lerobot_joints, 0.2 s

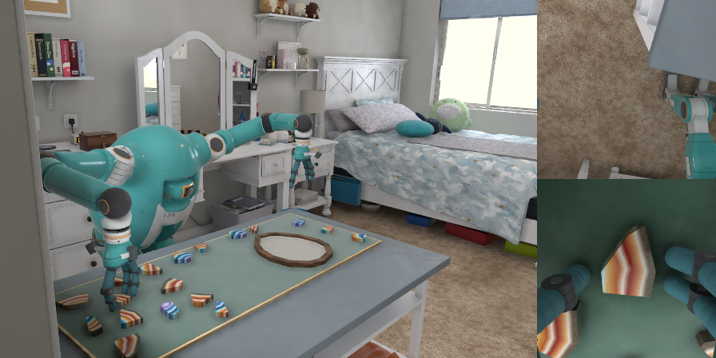R joints 93 102 -70 84 -77 82 73, 495 -538 26, 0 0 -100, -37 93 0, 55, tips 0 -36 146, 12 36 146, -12 36 146. L joints 58 107 -15 112 -73 95 -57, 428 406 110, 0 0 -100, 0 -100 0, 126, tips 0 75 145, 12 -74 147, -12 -74 147. Torso joints 341. Base. Camera 1334 -1151 575, -55 80 -25, 82 57 2
{"right_j1.pos": 92.7, "right_j2.pos": 101.6, "right_j3.pos": -70.0, "right_j4.pos": 83.5, "right_j5.pos": -76.8, "right_j6.pos": 82.0, "right_j7.pos": 73.4, "right_grip.pos": 43, "right_thumb_x.pos": 0.0, "right_thumb_y.pos": -36.1, "right_thumb_z.pos": 145.7, "right_index_x.pos": 11.5, "right_index_y.pos": 35.5, "right_index_z.pos": 146.3, "right_middle_x.pos": -11.5, "right_middle_y.pos": 35.6, "right_middle_z.pos": 146.3, "left_j1.pos": 58.2, "left_j2.pos": 106.5, "left_j3.pos": -15.5, "left_j4.pos": 111.6, "left_j5.pos": -72.7, "left_j6.pos": 95.1, "left_j7.pos": -57.1, "left_grip.pos": 100, "left_thumb_x.pos": 0.0, "left_thumb_y.pos": 75.2, "left_thumb_z.pos": 145.4, "left_index_x.pos": 11.5, "left_index_y.pos": -74.1, "left_index_z.pos": 146.5, "left_middle_x.pos": -11.5, "left_middle_y.pos": -74.1, "left_middle_z.pos": 146.5, "t1.pos": 340.8, "forward.pos": 0.0, "left.pos": 0.0, "turn_left.pos": 0.0}

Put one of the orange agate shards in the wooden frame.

{"right_j1.pos": 92.7, "right_j2.pos": 102.1, "right_j3.pos": -69.9, "right_j4.pos": 84.2, "right_j5.pos": -77.1, "right_j6.pos": 81.8, "right_j7.pos": 73.8, "right_grip.pos": 37, "right_thumb_x.pos": 0.0, "right_thumb_y.pos": -31.6, "right_thumb_z.pos": 145.7, "right_index_x.pos": 11.5, "right_index_y.pos": 31.0, "right_index_z.pos": 146.3, "right_middle_x.pos": -11.5, "right_middle_y.pos": 31.1, "right_middle_z.pos": 146.3, "left_j1.pos": 58.2, "left_j2.pos": 106.6, "left_j3.pos": -15.5, "left_j4.pos": 111.6, "left_j5.pos": -72.6, "left_j6.pos": 95.1, "left_j7.pos": -57.1, "left_grip.pos": 100, "left_thumb_x.pos": 0.0, "left_thumb_y.pos": 75.2, "left_thumb_z.pos": 145.4, "left_index_x.pos": 11.5, "left_index_y.pos": -74.1, "left_index_z.pos": 146.5, "left_middle_x.pos": -11.5, "left_middle_y.pos": -74.1, "left_middle_z.pos": 146.5, "t1.pos": 340.8, "forward.pos": -0.1, "left.pos": 0.0, "turn_left.pos": 0.0}
